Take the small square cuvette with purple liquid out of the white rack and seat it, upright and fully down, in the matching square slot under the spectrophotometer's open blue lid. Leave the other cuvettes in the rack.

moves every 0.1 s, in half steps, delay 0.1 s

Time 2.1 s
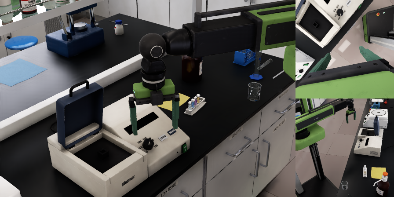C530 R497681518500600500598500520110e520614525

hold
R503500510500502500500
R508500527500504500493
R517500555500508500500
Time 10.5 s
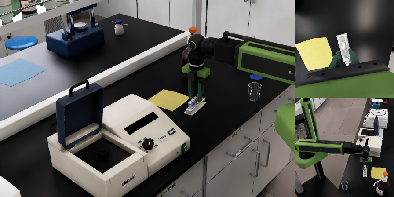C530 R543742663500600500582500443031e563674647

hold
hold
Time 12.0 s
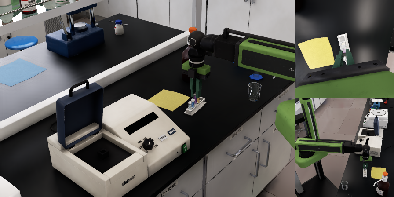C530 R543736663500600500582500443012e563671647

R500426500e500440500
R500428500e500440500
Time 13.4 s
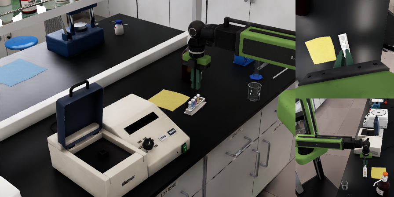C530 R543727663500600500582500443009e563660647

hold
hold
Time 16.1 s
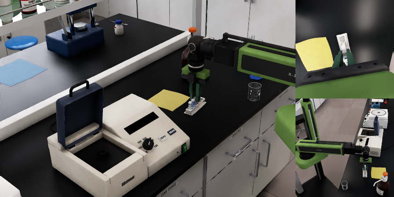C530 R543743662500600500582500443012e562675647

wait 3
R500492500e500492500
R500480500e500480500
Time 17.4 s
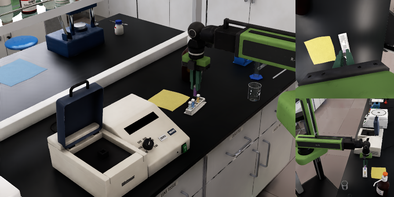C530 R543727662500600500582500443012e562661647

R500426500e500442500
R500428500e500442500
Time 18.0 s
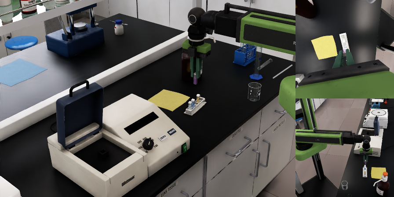C530 R543712662500600500582500443012e562646647

R500430500e500440500
R500436500e500440500
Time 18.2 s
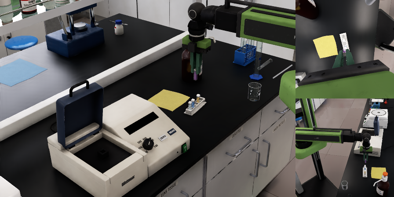C530 R543707662500600500582500443012e562641647

R500448500e500448500
R500464500e500466500
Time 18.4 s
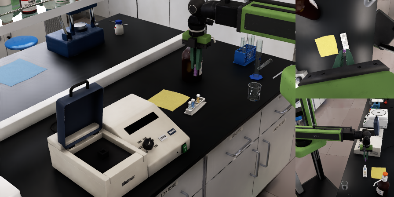C530 R543702662500600500582500443012e562636647

hold
hold
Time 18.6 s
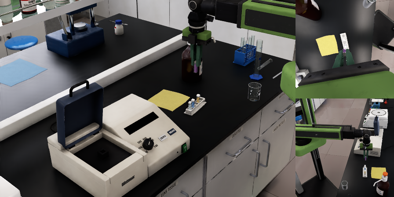C530 R543699662500600500582500443012e562632647

hold
hold
R494500485500496500500
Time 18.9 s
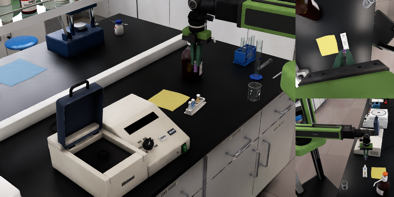C530 R543699662500600500582500443012e562632647

R485500464500490500500
R471500434500480500500
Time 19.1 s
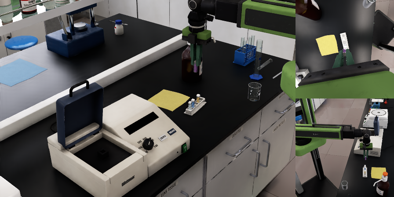C530 R542699661500600500582500443012e562632646

R460500408500472500500
R453500387500466500500
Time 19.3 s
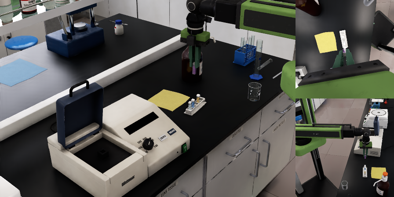C530 R540699656500600500586500448012e561632642

R448500374498464500500
R445500370498462500500
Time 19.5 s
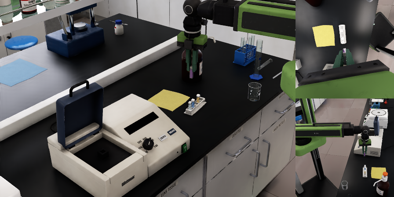C530 R536699646500600501590500457012e558632635

R443500367498462502500
R439500367498460502500
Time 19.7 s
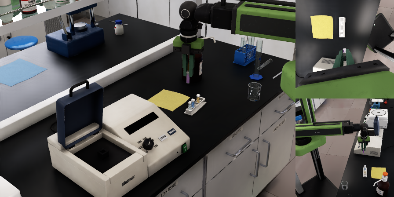C530 R531699636501600501594500467012e554632626

R437500368498460502500
R433500370498460500500
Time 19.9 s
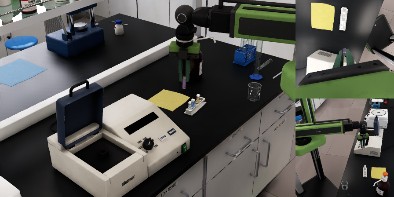C530 R526699625500600501597500478012e551632617

R428500373498462500500
R424500377498462500500
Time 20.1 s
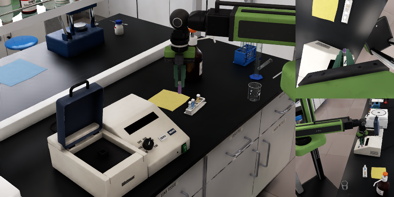C530 R521699614500600501599500489012e546632608

R417500380498462502500
R412500385498460502500
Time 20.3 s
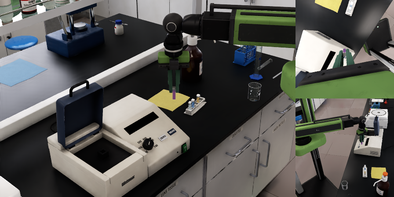C530 R515699604501600500600499500012e540632600

R408500389498460502500
R403500392500460502500
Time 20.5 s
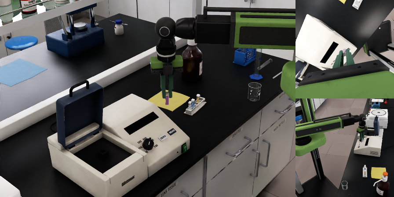C530 R507699595500600500599500511012e534632592

R397500395500462502500
R392500401500462500500
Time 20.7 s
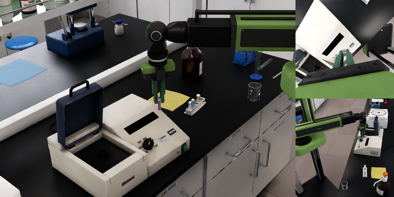C530 R499699586500600500597500522012e526632585

R389500406498462500500
R387500410498460500500
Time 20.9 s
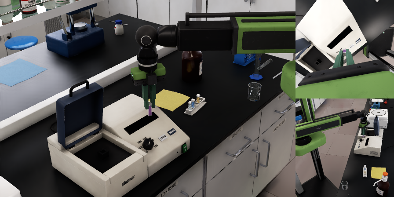C530 R491699578500600501595499532012e518632578

R384500414498460502500
R382500414500460502500
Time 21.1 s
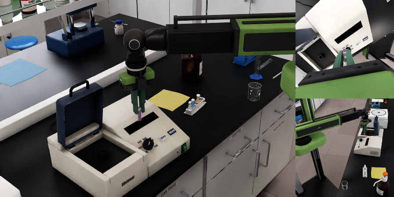C530 R481699570501600500590499543012e508632572

R382500416500462502500
R388500418500464502500
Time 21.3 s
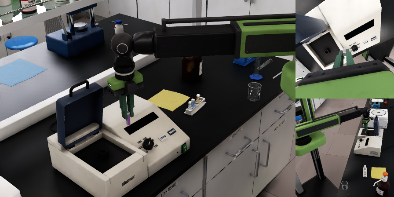C530 R472699563500600500585499553012e499632566

R395500423498466502500
R415500438498472502500
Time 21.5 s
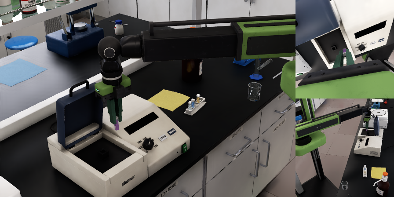C530 R462699556500600500579499562012e489632559

R436500453498478502500
R461500473
